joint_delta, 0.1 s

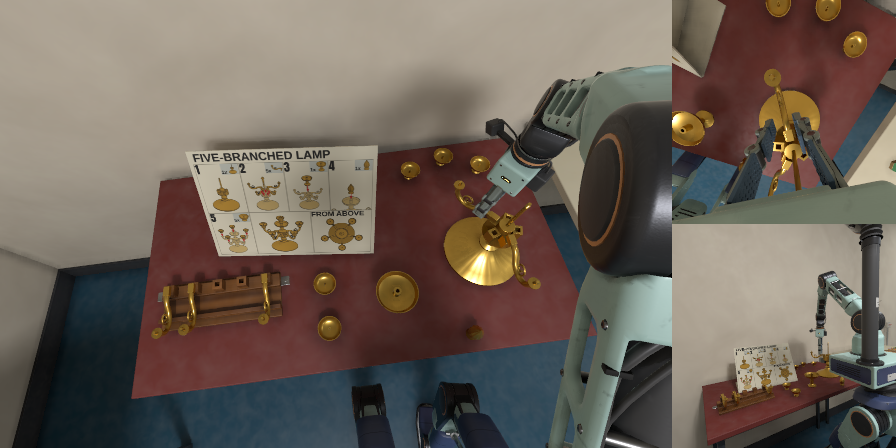R joints -4 41 -26 95 23 49 106, 546 -133 185, 2 0 -100, 68 -74 1, 32. Torso joints 364. Base. Camera 214 183 814, 43 3 -90, -2 -100 -4

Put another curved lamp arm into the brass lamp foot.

R478450510518463522444500 B500500500
